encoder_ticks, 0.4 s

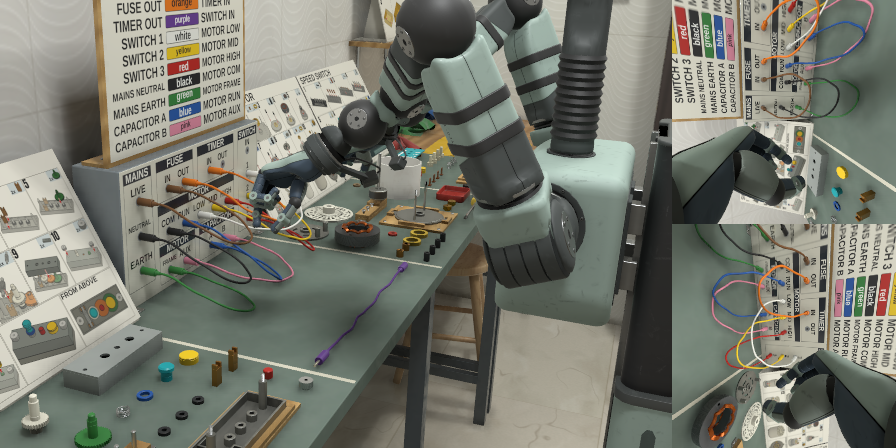R joints 159 9 50 127 67 -3 -12, 452 -161 184, 15 -55 -82, 98 20 4, 11, tips 13 23 104, 13 56 106, 5 36 62, -8 34 55. L joints 158 15 51 128 70 -1 -16, 453 185 190, 15 55 -82, -98 20 -4, 11, tips 13 -23 104, 13 -56 106, 6 -37 62, -8 -34 55. Torso joints 658. Base. Camera -45 1185 566, 34 -88 -32, -93 -37 3
3861,2151,2620,3498,2805,2012,1914,11,13,23,104,13,56,106,5,36,62,-8,34,55,3851,2222,2628,3509,2843,2035,1867,11,13,-23,104,13,-56,106,6,-37,62,-8,-34,55,658,0,0,2048

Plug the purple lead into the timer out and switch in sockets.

3765,1994,2612,3624,2823,2046,2250,11,13,23,104,13,56,105,5,36,62,-8,34,55,3752,2078,2587,3664,2854,2100,2216,10,13,-23,104,13,-56,106,6,-37,61,-8,-34,55,658,0,0,2048
